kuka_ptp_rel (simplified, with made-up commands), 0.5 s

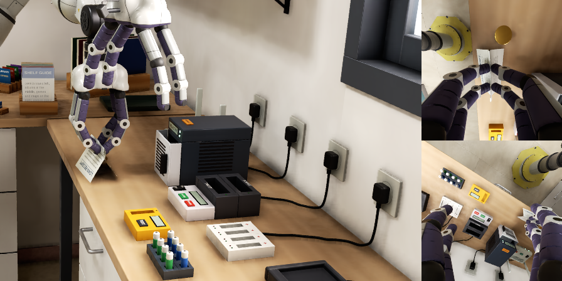R joints 152 23 -124 77 -38 100 86, 645 -234 317, 0 0 -100, -72 69 0, 202, tips 29 -117 235, 29 116 235, -29 116 235, -29 -116 235. L joints 148 16 -122 104 -40 72 80, 555 62 88, 1 -1 -100, 96 27 1, 0, tips 29 9 235, 29 -15 235, -29 -14 234, -29 11 235. Torso joints 369. Camera 652 -1808 689, 11 95 -30, 99 -9 7

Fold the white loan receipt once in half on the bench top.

R: PTP_REL {A1 0.02, A2 -0.03, A3 0.01, A4 -0.05, A5 0.01, A6 0.04, A7 -0.01}
L: PTP_REL {A1 5.05, A2 -1.09, A3 3.72, A4 7.58, A5 3.94, A6 -2.78, A7 6.48}
